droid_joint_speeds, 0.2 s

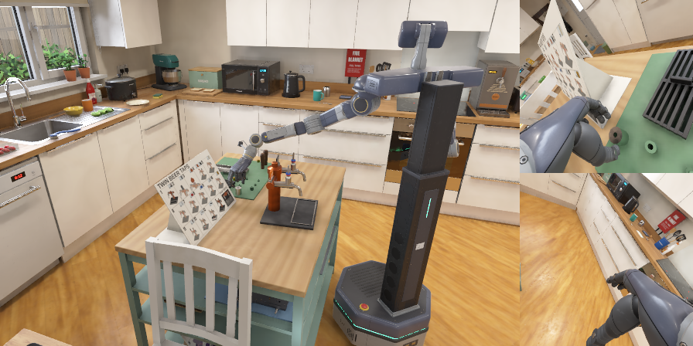R joints 95 24 -43 122 46 -105 -24, 330 -404 256, 0 0 -100, 100 0 0, 96, tips 15 -12 123, 21 106 124, 4 106 125, -13 107 122, -28 104 102. L joints 31 61 79 37 -94 -48 55, 374 719 72, -1 0 -100, 32 -95 0, 50, tips 15 -15 124, 24 -79 125, 6 -79 125, -10 -40 66, -22 -39 60. Torso joints 688. Base. Camera -1194 1184 877, 85 -32 -42, -35 -94 0

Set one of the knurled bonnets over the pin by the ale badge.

[0.00, 0.00, 0.00, 0.00, 0.00, 0.00, 0.00, 0.00, 0.000, 0.000, 0.000, 0.000, 0.000, 0.000, 0.000, 0.000, 0.000, 0.000, 0.000, 0.000, 0.000, 0.000, 0.000, 0.11, -0.14, -0.08, -0.22, 0.01, 0.16, 0.19, 0.49, 0.000, 0.000, 0.000, 0.000, 0.000, 0.000, 0.000, 0.000, 0.000, 0.000, 0.000, 0.000, 0.000, 0.000, 0.000, 0.000, 0.000, 0.000, 0.00]
